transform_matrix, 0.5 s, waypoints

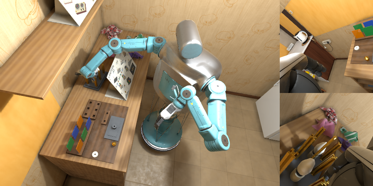R 440 -522 131, -2 -1 -100, -83 -55 2, 6, tips 16 31 125, 16 59 126, 7 45 63. L 376 171 388, 0 0 -100, -100 0 0, 96, tips 15 12 123, 21 -106 124, 4 -106 125. Base. Camera 807 391 1271, -41 -41 -82, -77 63 7
right matrix: 0.550 -0.835 -0.020 0.440 -0.835 -0.550 -0.007 -0.522 -0.005 0.021 -1.000 0.131; gripper: 0.006; thumb: 0.016 0.031 0.125; index: 0.016 0.059 0.126; middle: 0.007 0.045 0.063
left matrix: 0.000 -1.000 0.000 0.376 -1.000 0.000 0.000 0.171 0.000 0.000 -1.000 0.388; gripper: 0.096; thumb: 0.015 0.012 0.123; index: 0.021 -0.106 0.124; middle: 0.004 -0.106 0.125
base: 0.000 0.000 0.000

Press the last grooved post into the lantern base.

right matrix: 0.550 -0.835 0.000 0.440 -0.835 -0.550 0.003 -0.522 -0.003 -0.002 -1.000 0.160; gripper: 0.016; thumb: 0.016 0.025 0.124; index: 0.016 0.069 0.125; middle: 0.007 0.043 0.070
base: 0.000 0.000 -0.001
